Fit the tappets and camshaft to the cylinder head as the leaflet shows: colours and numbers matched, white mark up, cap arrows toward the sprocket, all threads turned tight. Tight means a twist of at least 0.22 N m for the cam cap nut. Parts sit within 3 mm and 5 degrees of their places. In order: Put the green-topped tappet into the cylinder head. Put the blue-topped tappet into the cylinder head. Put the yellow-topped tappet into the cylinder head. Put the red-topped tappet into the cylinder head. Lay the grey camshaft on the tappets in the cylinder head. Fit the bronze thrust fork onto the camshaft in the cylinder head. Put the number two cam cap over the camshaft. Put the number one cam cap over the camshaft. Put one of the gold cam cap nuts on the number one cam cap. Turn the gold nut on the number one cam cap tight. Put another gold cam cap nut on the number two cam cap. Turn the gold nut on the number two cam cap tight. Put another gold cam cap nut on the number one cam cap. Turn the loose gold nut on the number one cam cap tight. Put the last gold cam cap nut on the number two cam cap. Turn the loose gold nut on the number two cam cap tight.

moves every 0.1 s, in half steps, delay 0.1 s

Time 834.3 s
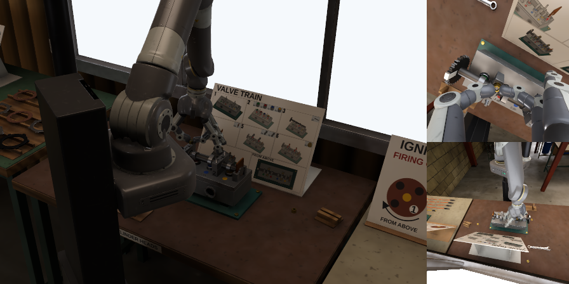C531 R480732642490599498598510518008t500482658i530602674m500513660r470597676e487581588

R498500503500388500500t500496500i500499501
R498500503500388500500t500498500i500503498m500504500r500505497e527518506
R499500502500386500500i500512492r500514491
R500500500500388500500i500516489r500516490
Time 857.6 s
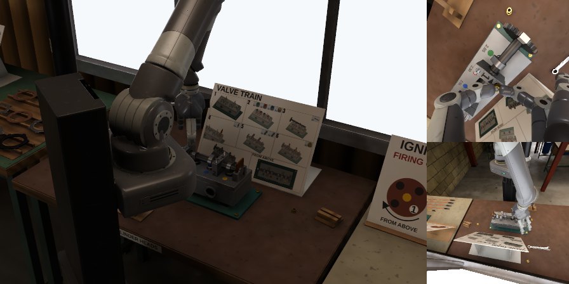C531 R479732643499599489511511599006t500483658i530616664m500512660r470613666e495586589

R504502498500606500500t500506497r500492505
R502502497501606498500i500495503m500491495r500492505e491488492
R502502497501606498500i500494504r500492505
R501502496500606500500i500494504r500492504
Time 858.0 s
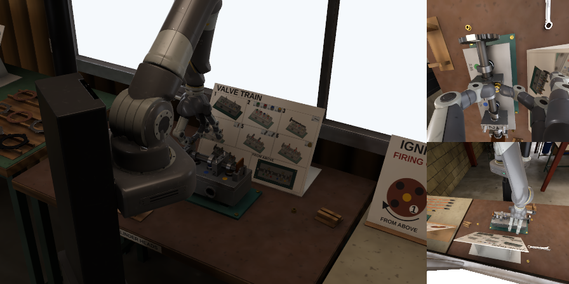C531 R480732642492599494580510559006t500483658i530609669m500512660r470604672e492584588

R501502496500606500500i500494503r500494503
R501500496500598500500i500497501r500496502
R501500496500560500500i500498501r500496501
Ri500496502r500497501
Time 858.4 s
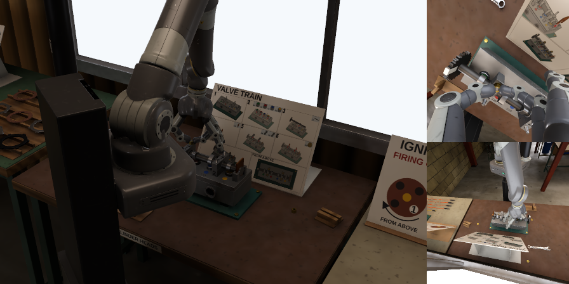C531 R480732642489599502598511486006t500483658i530602673m500512660r470596676e487580587

hold
hold
R499502497500500500500t500503499i500501500m500495498
R499502497500496500500t500499500i500503499m500499500
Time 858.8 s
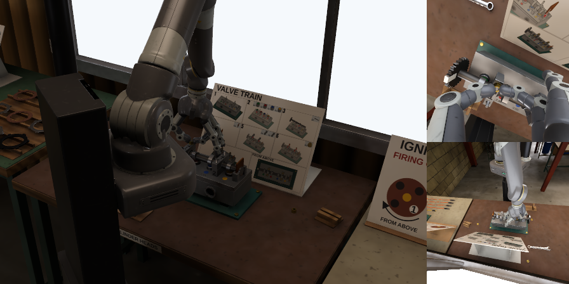C531 R480732642490599502598511485006t500483658i530599675m500512660r470595676e487580587

R498502499500456500500t500498500m500501500
R497502501500410500500t500497500m500503500
R496500502500390500500t500496500m500504500
R498500503500386500500m500503500
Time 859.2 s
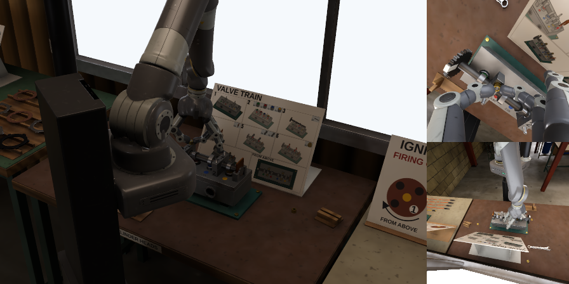C531 R480732642490599497595510528010t500481658i530602674m500514660r470595676e491583588

R499500502498386499500m500503500
R499500502498388499500i500506496r500509496
R497500501500388500500i500511493r500517491
R497500501500388500500t500501500i500513491r500517490e515512503
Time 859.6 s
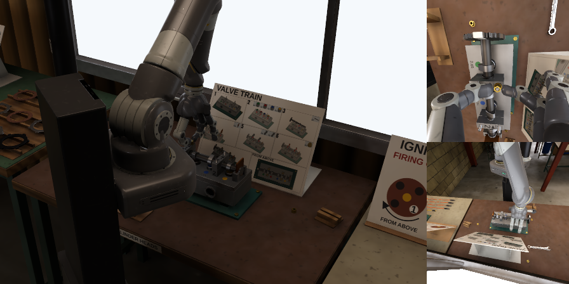C531 R479732642497599490529510595016t500479658i530607671m500518660r470602673e495586589

R498500499500390500500i500513491r500516489
R498500499500398500500i500512491r500514490
R498500499498436499500i500509492r500510492
R498500499498478499500r500507495
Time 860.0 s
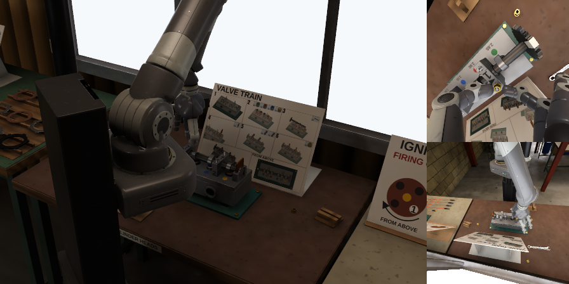C531 R479732642503599491463510592015t500480658i530621661m500518660r470620661e497587589

Ri500504496
hold
Rt500504500i500505495m500496500r500501499
R502500501501506498500t500505500m500495500
